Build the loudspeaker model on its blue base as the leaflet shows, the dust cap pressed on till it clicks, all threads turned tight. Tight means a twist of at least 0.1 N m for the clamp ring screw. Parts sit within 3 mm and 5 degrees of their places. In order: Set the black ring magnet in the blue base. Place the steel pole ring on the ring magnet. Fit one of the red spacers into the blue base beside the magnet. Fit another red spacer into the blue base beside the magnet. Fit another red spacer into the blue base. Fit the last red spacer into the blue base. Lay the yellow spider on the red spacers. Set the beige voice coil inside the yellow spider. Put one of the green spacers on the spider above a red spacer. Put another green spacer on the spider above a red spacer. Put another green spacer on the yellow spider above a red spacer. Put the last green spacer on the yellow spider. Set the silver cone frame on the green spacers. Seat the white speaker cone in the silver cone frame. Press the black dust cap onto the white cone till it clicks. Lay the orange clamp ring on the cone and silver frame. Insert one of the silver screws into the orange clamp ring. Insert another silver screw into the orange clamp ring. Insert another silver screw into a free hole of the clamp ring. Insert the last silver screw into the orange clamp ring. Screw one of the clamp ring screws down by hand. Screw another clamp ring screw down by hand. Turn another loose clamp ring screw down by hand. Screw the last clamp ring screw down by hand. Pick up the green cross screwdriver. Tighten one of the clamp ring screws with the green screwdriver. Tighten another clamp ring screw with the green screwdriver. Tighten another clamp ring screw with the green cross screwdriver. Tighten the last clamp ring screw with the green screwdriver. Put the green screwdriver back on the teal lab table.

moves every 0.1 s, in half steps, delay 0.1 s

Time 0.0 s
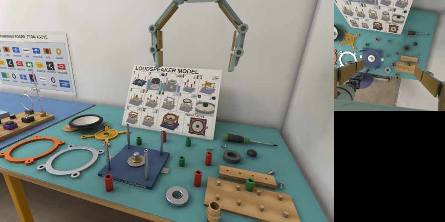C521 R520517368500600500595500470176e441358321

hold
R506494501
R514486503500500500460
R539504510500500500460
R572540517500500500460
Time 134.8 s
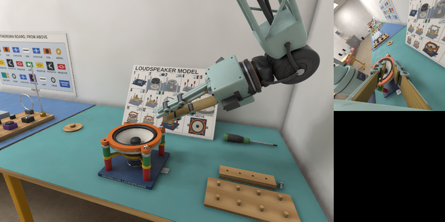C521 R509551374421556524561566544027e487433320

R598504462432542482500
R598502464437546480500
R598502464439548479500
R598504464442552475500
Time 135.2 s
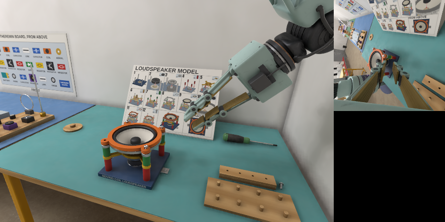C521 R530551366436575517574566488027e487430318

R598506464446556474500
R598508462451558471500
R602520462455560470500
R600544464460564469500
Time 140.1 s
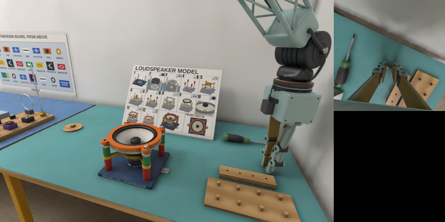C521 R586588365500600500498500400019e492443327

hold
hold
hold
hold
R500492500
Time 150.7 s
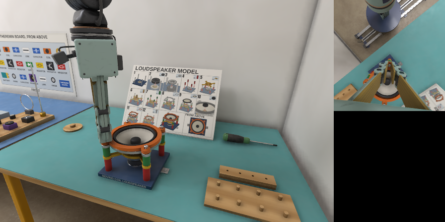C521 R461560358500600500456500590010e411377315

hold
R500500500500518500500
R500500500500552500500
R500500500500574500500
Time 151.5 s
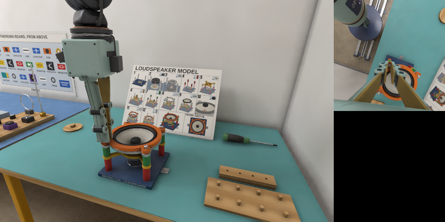C521 R461560359500600500517500598010e411377315

R500500500500580500500
R500500500500580500500
R500500500500580500500
R500500500500580500500
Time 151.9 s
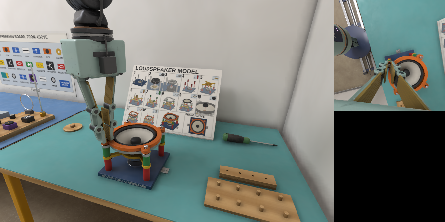C521 R461560359500600500571500571010e411377315

R500500498500580500500
R500500498500582500500
R500500500500582500500
R500500500500580500500
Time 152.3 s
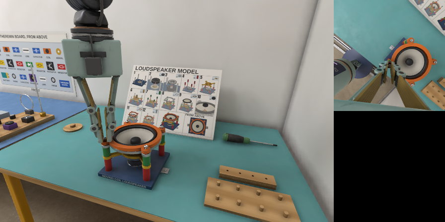C521 R461560359500600500600500510010e411377315

R500500500500580500500
R500500498500580500500
R498500500500580500500
R498500500500582500500
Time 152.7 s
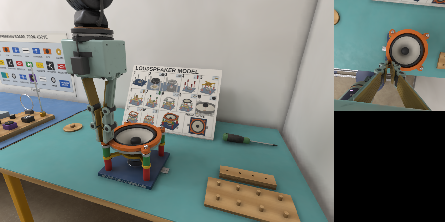C521 R461560359500600500587500452010e411377315

R498500500500582500500
R498500500500580500500
R498500500500580500500
R498500500500580502500
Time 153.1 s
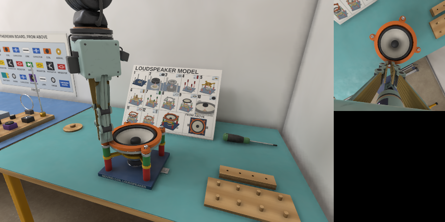C521 R461560359501600500544500410010e411377315

R498500500500580502500
R498500500500582500500
R498500500500582500500
R498498500502580502500
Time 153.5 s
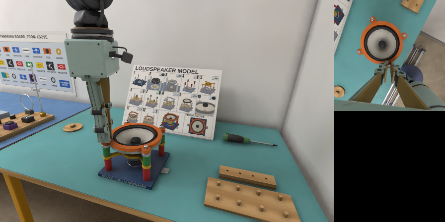C521 R461560359501600500492500400010e411377315

R498498500502580502500
R498500500498582500500
R500500500498582502500
R500500500502580502500
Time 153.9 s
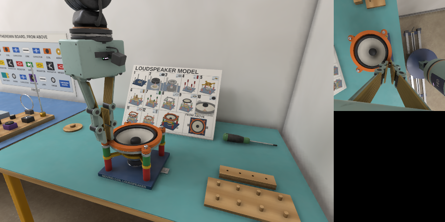C521 R461560359501600500436500423010e411377315

R500500500502580502500
R500500500498582500500
R500500500500580500500
R498500500502580500500
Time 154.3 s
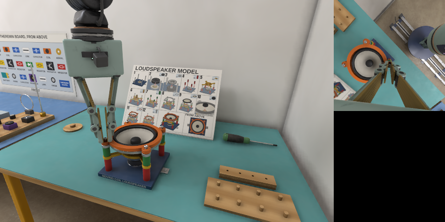C521 R461560359500600499404500473010e411377316

R500500500500582500500
R500500500498580500500
R500500500500578500500
R500500500502556500500
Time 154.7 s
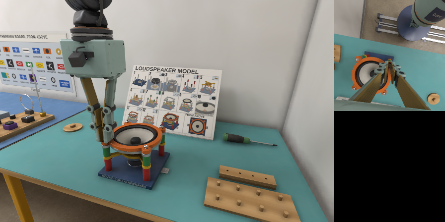C521 R461560359501600499406501533010e411377316

R500500500500526502500
hold
R500500500500500500500
hold
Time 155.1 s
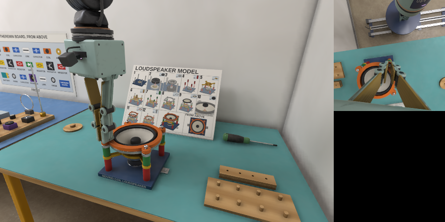C521 R461560359500600500417500556010e411377315

R500500500500498500510
R500500500500500500508
R500500500500500500500
hold
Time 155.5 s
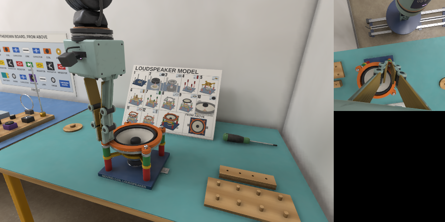C521 R461559358500600500417500556018e411377315

R500500500
R500500500500476500500
R500498500500442500500
R500496500500422500500
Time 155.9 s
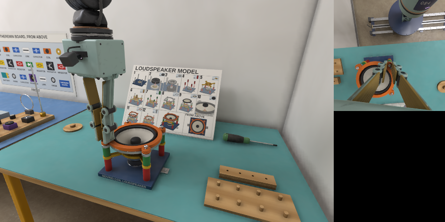C521 R461559358500600500411500545018e411377315

R500498500500420500500
R500500500500420500500
R500500500500418500500
R500500500500418500500
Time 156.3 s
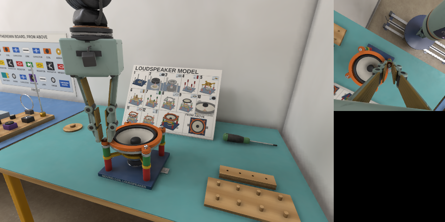C521 R461559359500600500401500486018e411377315

R500500500500420500500
R500500500500420500500
R500500500500420500500
R500500500500420500500
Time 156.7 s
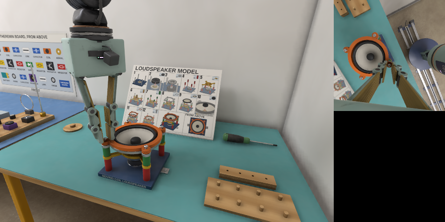C521 R461559359500600500432500427018e411377315

R500500500498418500500
R500500500498418500500
R500500500500420500500
R500500500500420500500
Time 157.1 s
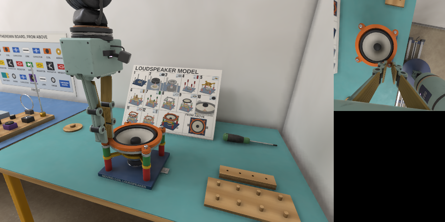C521 R461559359500600500487500401018e411377315

R500500500500420500500
R500500500500420500500
R500500498500420500500
R500500500500418500500
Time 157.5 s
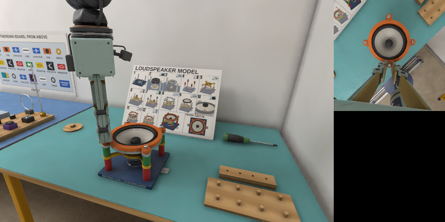C521 R461559358500600500539500408018e411377315

R500500500500418500500
R500500500500420500500
R500500500500420500500
R500500500500420500500
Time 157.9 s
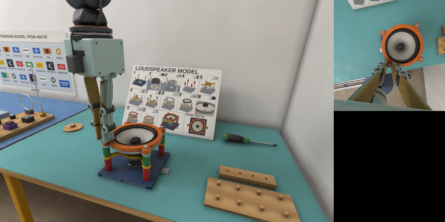C521 R461559358500600500585500447018e411377315

R500500500500420500500
R500500500500420500500
R500500500500420500500
R500500500500418500500
